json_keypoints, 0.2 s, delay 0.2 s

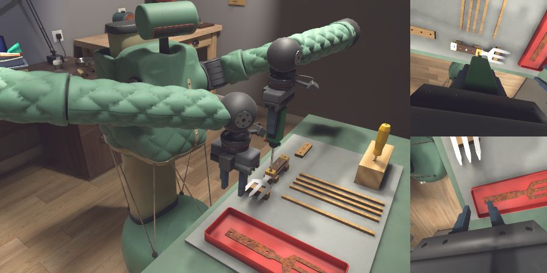R 625 -235 133, 0 0 -100, 99 16 0, 39. L 587 -10 210, 0 0 -100, 17 -99 0, 42. Camera 1024 -714 625, -63 60 -49, 69 72 0
{"right": {"points": [625.7, -235.3, 252.7, 596.3, -239.8, 132.8, 654.3, -230.4, 132.6]}, "left": {"points": [586.7, -10.4, 330.4, 591.9, -40.7, 210.3, 581.4, 20.2, 210.4]}}

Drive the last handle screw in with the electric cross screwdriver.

{"right": {"points": [625.8, -235.6, 252.8, 596.4, -240.1, 132.9, 654.3, -230.6, 132.7]}, "left": {"points": [586.8, -10.8, 322.9, 591.1, -35.8, 202.8, 582.3, 15.2, 203.0]}}
